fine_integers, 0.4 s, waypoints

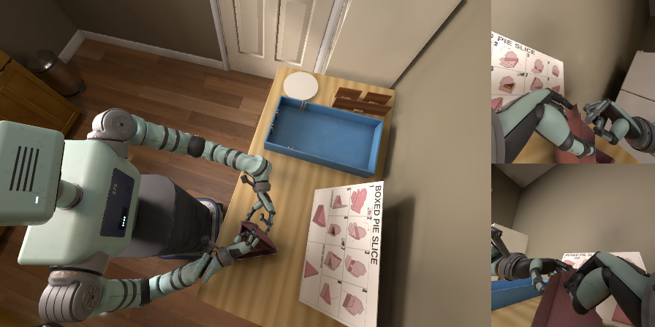R 488 -61 147, 53 75 -41, 75 -18 64, 0, tips 18 37 68, 15 39 104, 5 37 62. L 499 -47 153, -47 -81 -34, -81 55 -19, 45, tips 11 0 104, 12 -79 105, 5 -36 62. Base. Camera 512 -114 971, -7 34 -94, 100 1 -6
48797,-6071,14683,-16515,-19474,-16542,0,1800,3699,6774,1470,3935,10435,511,3657,6226,49854,-4655,15278,8242,-18299,8221,4502,1099,-3,10442,1170,-7882,10478,506,-3650,6228,0,0,0

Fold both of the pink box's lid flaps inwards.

48895,-5961,14219,-16526,-19491,-16498,0,1866,3745,6824,1484,3983,10455,509,3656,6214,49299,-5554,15255,8205,-18271,8223,2477,1283,-717,10539,1276,-6909,10547,506,-3651,5972,-13,-17,-1
